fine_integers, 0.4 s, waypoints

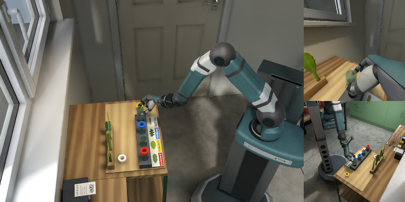R 153 -590 115, 57 -45 -69, -62 -78 0, 17, tips 15 26 124, 14 71 125, 7 45 63. Base. Camera 1089 19 1358, -60 -35 -72, -50 87 0
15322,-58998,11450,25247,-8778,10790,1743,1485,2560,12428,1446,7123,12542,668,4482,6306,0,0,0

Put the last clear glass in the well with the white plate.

15401,-58835,11340,25223,-8797,10779,197,1587,3663,12185,1600,5966,12322,669,4509,6292,-23,0,2
